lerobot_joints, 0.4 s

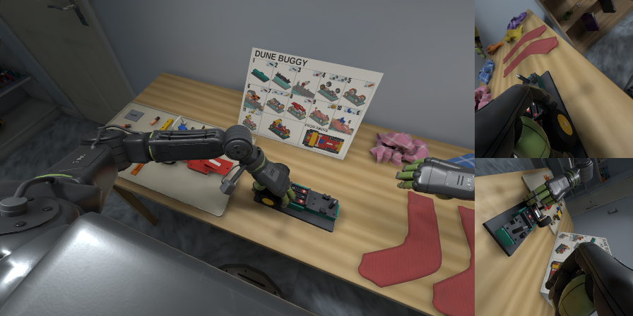R joints 40 68 -45 99 114 -55 -90, 475 -269 159, 43 17 -89, -7 99 16, 0, tips 21 44 80, 17 48 124, 6 43 75, -10 40 66, -22 39 60. L joints 48 39 -71 112 71 -58 -30, 363 35 64, 7 0 -100, 3 100 0, 71, tips 15 -4 124, 23 -90 125, 6 -89 125, -10 -40 66, -21 -39 60. Torso joints 447. Base. Head 22 55. Camera 90 26 625, 53 22 -82, 38 -93 0
{"right_j1.pos": 39.5, "right_j2.pos": 67.7, "right_j3.pos": -44.8, "right_j4.pos": 99.2, "right_j5.pos": 114.0, "right_j6.pos": -54.8, "right_j7.pos": -90.3, "right_grip.pos": 0, "right_thumb_x.pos": 20.8, "right_thumb_y.pos": 44.5, "right_thumb_z.pos": 80.0, "right_index_x.pos": 17.2, "right_index_y.pos": 47.6, "right_index_z.pos": 124.5, "right_middle_x.pos": 5.7, "right_middle_y.pos": 43.1, "right_middle_z.pos": 74.6, "right_ring_x.pos": -9.8, "right_ring_y.pos": 40.3, "right_ring_z.pos": 66.2, "right_little_x.pos": -22.4, "right_little_y.pos": 39.0, "right_little_z.pos": 59.6, "left_j1.pos": 47.8, "left_j2.pos": 38.7, "left_j3.pos": -71.0, "left_j4.pos": 112.0, "left_j5.pos": 71.0, "left_j6.pos": -58.3, "left_j7.pos": -30.1, "left_grip.pos": 74, "left_thumb_x.pos": 14.6, "left_thumb_y.pos": -3.7, "left_thumb_z.pos": 124.4, "left_index_x.pos": 23.3, "left_index_y.pos": -89.6, "left_index_z.pos": 125.5, "left_middle_x.pos": 6.3, "left_middle_y.pos": -89.3, "left_middle_z.pos": 125.4, "left_ring_x.pos": -9.8, "left_ring_y.pos": -40.4, "left_ring_z.pos": 66.0, "left_little_x.pos": -21.5, "left_little_y.pos": -38.7, "left_little_z.pos": 59.7, "t1.pos": 447.0, "forward.pos": 0.0, "left.pos": 0.0, "turn_left.pos": 0.0, "pan.pos": 22.3, "tilt.pos": 54.7}

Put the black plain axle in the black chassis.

{"right_j1.pos": 39.6, "right_j2.pos": 67.7, "right_j3.pos": -44.8, "right_j4.pos": 99.2, "right_j5.pos": 114.1, "right_j6.pos": -54.8, "right_j7.pos": -90.2, "right_grip.pos": 0, "right_thumb_x.pos": 20.8, "right_thumb_y.pos": 44.6, "right_thumb_z.pos": 80.0, "right_index_x.pos": 17.1, "right_index_y.pos": 47.5, "right_index_z.pos": 124.7, "right_middle_x.pos": 5.9, "right_middle_y.pos": 43.6, "right_middle_z.pos": 74.9, "right_ring_x.pos": -9.8, "right_ring_y.pos": 40.3, "right_ring_z.pos": 66.1, "right_little_x.pos": -22.4, "right_little_y.pos": 39.0, "right_little_z.pos": 59.5, "left_j1.pos": 51.2, "left_j2.pos": 39.6, "left_j3.pos": -70.8, "left_j4.pos": 114.7, "left_j5.pos": 73.1, "left_j6.pos": -60.1, "left_j7.pos": -27.5, "left_grip.pos": 74, "left_thumb_x.pos": 14.6, "left_thumb_y.pos": -3.8, "left_thumb_z.pos": 124.4, "left_index_x.pos": 23.3, "left_index_y.pos": -89.6, "left_index_z.pos": 125.5, "left_middle_x.pos": 6.3, "left_middle_y.pos": -89.1, "left_middle_z.pos": 125.4, "left_ring_x.pos": -9.9, "left_ring_y.pos": -40.2, "left_ring_z.pos": 65.3, "left_little_x.pos": -21.3, "left_little_y.pos": -38.7, "left_little_z.pos": 59.7, "t1.pos": 446.6, "forward.pos": 0.0, "left.pos": 0.0, "turn_left.pos": 0.0, "pan.pos": 22.2, "tilt.pos": 54.7}
